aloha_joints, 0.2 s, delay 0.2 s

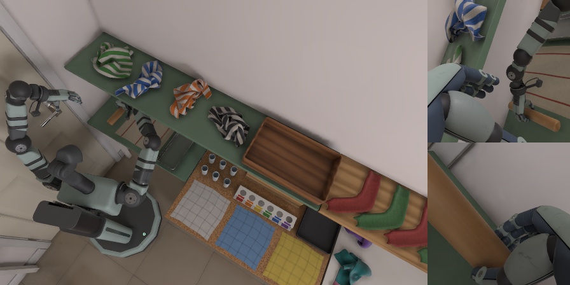R joints 119 12 56 68 11 -35 -69, 603 59 65, 9 25 -96, 31 91 26, 37, tips 13 15 104, 17 65 105, 3 65 105, -11 64 102. L joints 170 13 38 43 -45 -104 22, 348 104 462, 6 5 -100, -66 76 0, 81, tips 13 10 103, 18 -89 104, 3 -90 105, -11 -90 102. Torso joints 437. Base. Camera -144 -602 1431, 42 3 -91, 19 -98 6
[2.972, 0.235, 0.672, 0.748, -0.788, -1.810, 0.388, 1.00, 0.013, 0.010, 0.103, 0.018, -0.089, 0.104, 0.003, -0.090, 0.105, -0.011, -0.090, 0.102, 2.083, 0.214, 0.986, 1.181, 0.193, -0.614, -1.203, 0.46, 0.013, 0.015, 0.104, 0.017, 0.065, 0.105, 0.003, 0.065, 0.105, -0.011, 0.064, 0.102, 0.437, 0.000, 0.000, 0.000]

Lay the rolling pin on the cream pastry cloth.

[2.978, 0.238, 0.664, 0.762, -0.799, -1.801, 0.395, 1.00, 0.013, 0.010, 0.103, 0.018, -0.089, 0.104, 0.003, -0.090, 0.105, -0.011, -0.090, 0.102, 2.158, 0.438, 0.978, 1.423, 0.267, -0.581, -1.282, 0.29, 0.014, 0.037, 0.098, 0.017, 0.051, 0.102, 0.003, 0.059, 0.104, -0.010, 0.060, 0.101, 0.438, 0.000, 0.000, 0.000]
